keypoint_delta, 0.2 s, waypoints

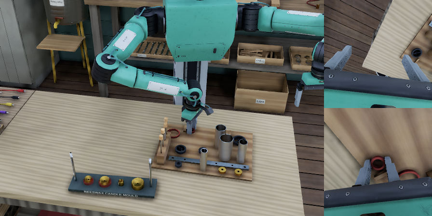R 125 1122 1378, 1 100 0, -53 1 -85, 30. L 567 875 1234, 0 100 0, -100 0 -8, 110. Camera 1923, 0 59 81, 100 1 0

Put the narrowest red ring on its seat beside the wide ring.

R499500500484500475516500526 L500500500
